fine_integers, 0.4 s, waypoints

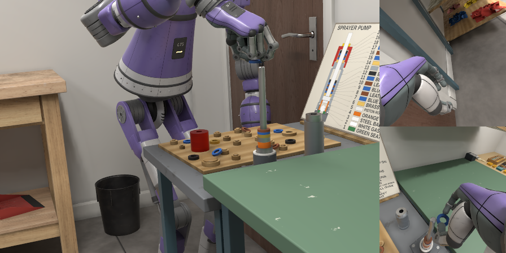R 653 -265 1014, -7 33 -94, 98 20 0, 12, tips 17 28 107, 17 64 109, 7 44 63, -10 42 56. L 197 277 435, 0 0 -100, -100 1 0, 34, tips 15 -22 124, 21 -72 125, 4 -71 126, -12 -72 122. Base. Camera 1365 -990 1121, -78 59 -22, 62 78 -7
65251,-26483,101401,-18101,-22081,-3169,1150,1724,2754,10733,1745,6405,10863,678,4404,6297,-999,4224,5605,19700,27656,43461,-22145,22277,16,3423,1522,-2234,12443,2099,-7175,12534,413,-7139,12555,-1244,-7210,12164,0,0,0

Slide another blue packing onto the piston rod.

64938,-24711,101033,-18099,-22101,-3167,0,1736,3311,10476,1872,5700,10594,676,4406,6288,-997,4227,5597,19710,27641,43463,-22144,22278,13,3442,1476,-2245,12487,2093,-7122,12537,415,-7153,12560,-1248,-7254,12167,-5,1,0
